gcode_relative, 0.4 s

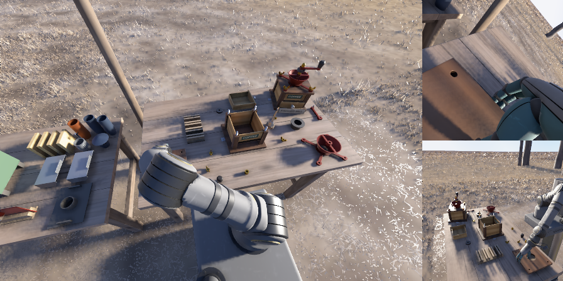R 453 283 822, 0 0 -100, 100 0 0, 57, tips 13 4 105, 17 74 105, 3 74 105. Base. Head -11 54. Camera 11 145 1526, 57 -12 -81, -20 -98 0

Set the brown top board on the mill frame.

G91 G1 X-0.2 Y0.2 Z20.6 A0.0 B0.0 C0.0 S41.9
M100 (thumb) 0.1 1.1 -0.9
M100 (index) 0.5 -2.7 -1.9
M100 (middle) -0.2 -3.1 -1.0
